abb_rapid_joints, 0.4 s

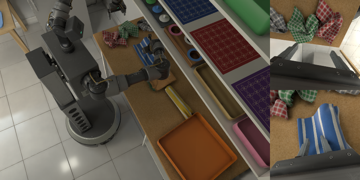R joints 89 17 -104 81 -44 10 75, 601 -12 878, 7 53 -85, 99 -13 0, 38. L joints 127 28 -129 104 -69 23 55, 531 287 1032, 3 10 -99, -97 22 0, 110. Torso joints 711. Base. Camera -63 -752 2175, 27 35 -90, 82 -57 2
T_ROB_R: MoveAbsJ [88.7,17.4,-104.3,81.2,-44.4,10.3,74.8], vmax, fine, tool0;
T_ROB_R: g_MoveTo 37.5;
T_ROB_L: MoveAbsJ [127.0,28.4,-128.9,104.1,-69.1,22.8,55.5], vmax, fine, tool0;
T_ROB_L: g_MoveTo 109.6;
Set_torso [710.6];
Set_base [0.0,0.0,0.0];

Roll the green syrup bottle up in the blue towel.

T_ROB_R: MoveAbsJ [88.1,15.7,-105.0,75.3,-44.1,13.2,72.0], vmax, fine, tool0;
T_ROB_R: g_MoveTo 37.6;
